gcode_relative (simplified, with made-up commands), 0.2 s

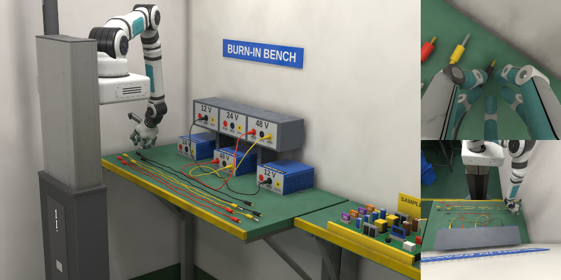R 448 430 64, 5 64 -77, 93 -31 -19, 26, tips 0 -21 147, 20 -7 146, 12 17 147, -12 17 146, -20 -6 147. Base. Camera -895 -1759 752, 60 75 -25, 78 -62 1

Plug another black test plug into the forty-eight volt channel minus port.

G91 G1 X2.1 Y14.6 Z-18.7 A-0.1 B0.1 C-1.0 S26.1
